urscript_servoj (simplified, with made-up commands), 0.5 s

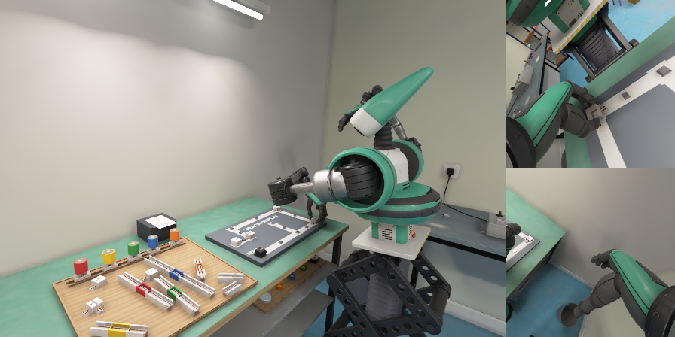R joints 131 88 -63 111 -81 112 -156, 327 -400 1267, 0 0 -100, 100 0 0, 96, tips 15 -12 123, 21 106 124, 4 106 125, -13 107 122, -28 104 102. L joints 77 2 -84 78 106 -98 -103, 332 -97 858, 0 -3 -100, 100 0 0, 23, tips 16 -27 124, 24 -65 125, 7 -66 125, -10 -43 56, -22 -42 51. Torso joints 239. Base. Camera -230 1015 1351, 64 -74 -21, -75 -66 3
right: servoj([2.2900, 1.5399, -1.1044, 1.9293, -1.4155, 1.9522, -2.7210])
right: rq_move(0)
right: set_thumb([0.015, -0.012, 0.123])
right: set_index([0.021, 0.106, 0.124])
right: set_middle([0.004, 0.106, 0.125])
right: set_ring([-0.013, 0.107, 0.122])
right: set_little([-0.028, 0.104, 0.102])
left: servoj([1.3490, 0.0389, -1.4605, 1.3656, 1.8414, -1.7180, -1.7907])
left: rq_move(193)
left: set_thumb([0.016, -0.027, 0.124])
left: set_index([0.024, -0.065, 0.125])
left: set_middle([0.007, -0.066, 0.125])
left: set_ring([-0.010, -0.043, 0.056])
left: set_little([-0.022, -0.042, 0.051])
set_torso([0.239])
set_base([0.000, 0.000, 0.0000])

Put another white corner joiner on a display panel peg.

right: servoj([2.2889, 1.5394, -1.1054, 1.9278, -1.4166, 1.9511, -2.7223])
left: servoj([1.3402, 0.0366, -1.4653, 1.3531, 1.8415, -1.7174, -1.8021])
left: rq_move(171)
left: set_thumb([0.016, -0.023, 0.124])
left: set_index([0.024, -0.070, 0.125])
left: set_middle([0.007, -0.070, 0.125])
left: set_little([-0.021, -0.041, 0.051])
set_base([0.000, 0.000, -0.0003])
